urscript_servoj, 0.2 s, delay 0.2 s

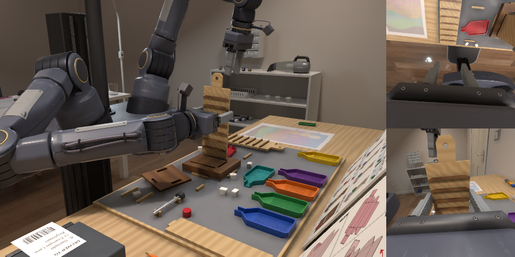R joints 60 95 78 106 -27 41 -81, 445 -15 164, 3 100 0, 100 -3 -3, 79. L joints -20 17 -10 97 -15 81 15, 391 193 257, -20 1 -98, -3 -100 0, 46. Torso joints 535. Base. Camera 853 -721 354, -54 80 -28, 83 56 -1
servoj([1.0519, 1.6572, 1.3661, 1.8441, -0.4798, 0.7209, -1.4075]) # right
rq_move(72) # right
servoj([-0.3566, 0.3036, -0.1787, 1.6997, -0.2545, 1.4203, 0.2567]) # left
rq_move(148) # left
set_torso([0.535])
set_base([0.000, 0.000, 0.0000])

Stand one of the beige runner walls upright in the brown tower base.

servoj([1.0485, 1.6675, 1.3623, 1.8270, -0.4819, 0.7308, -1.4195]) # right
rq_move(94) # right
servoj([-0.2479, 0.6105, -0.1926, 1.4709, -0.2109, 1.4197, 0.1616]) # left
set_base([0.000, 0.000, 0.0001])
